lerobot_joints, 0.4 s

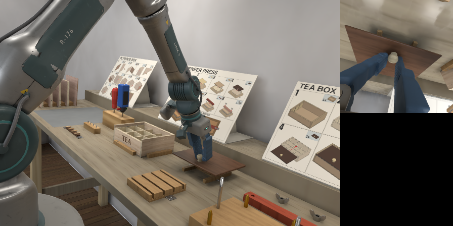R joints 37 31 110 -15 15 23, 515 -380 69, 29 -30 -91, 72 70 0, 22. Torso joints 168. Base. Camera -380 -326 398, 97 7 -22, 9 -99 9
{"j1.pos": 36.5, "j2.pos": 31.0, "j3.pos": 109.8, "j4.pos": -14.5, "j5.pos": 15.2, "j6.pos": 22.6, "grip.pos": 24, "t1.pos": 167.7, "forward.pos": 0.0, "left.pos": 0.0, "turn_left.pos": 0.0}

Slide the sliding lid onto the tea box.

{"j1.pos": 32.1, "j2.pos": 24.0, "j3.pos": 111.8, "j4.pos": -17.9, "j5.pos": 19.9, "j6.pos": 29.3, "grip.pos": 0, "t1.pos": 167.7, "forward.pos": 0.0, "left.pos": 0.1, "turn_left.pos": 0.0}
